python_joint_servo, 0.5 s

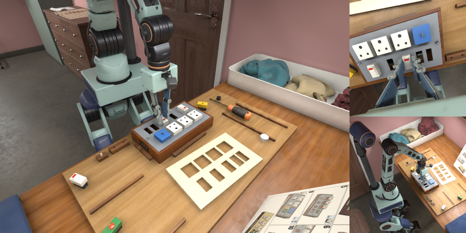R joints -2 7 6 136 -1 37 1, 344 41 869, 0 0 -100, 13 -99 0, 21. Torso joints 281. Base. Camera 802 -225 1278, -65 45 -61, 58 82 -1
arm.servo_j([-0.038, 0.125, 0.097, 2.374, -0.024, 0.642, 0.021])
arm.gripper.move(0.021)
torso.move(0.281)
base.move(0.000, 0.000, 0.000)

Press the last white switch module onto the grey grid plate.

arm.gripper.move(0.036)
